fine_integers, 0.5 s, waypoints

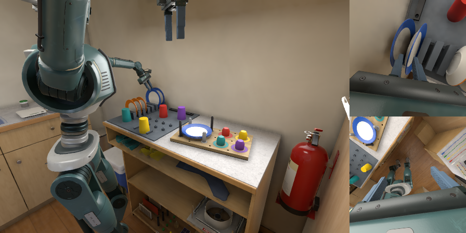R 360 -209 1374, 0 0 -100, 0 -100 0, 110. L 409 688 1027, 45 1 -89, -70 -62 -36, 23. Base. Camera 200 -749 1341, 26 89 -37, 96 -29 -2
36022,-20914,137421,-31410,1,-4,11000,40905,68779,102692,-25775,12515,-6135,2343,0,0,0

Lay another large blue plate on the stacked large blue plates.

36024,-20914,137420,-31410,4,1,11000,40930,68794,102988,-25771,12512,-6136,0,-2,2,0
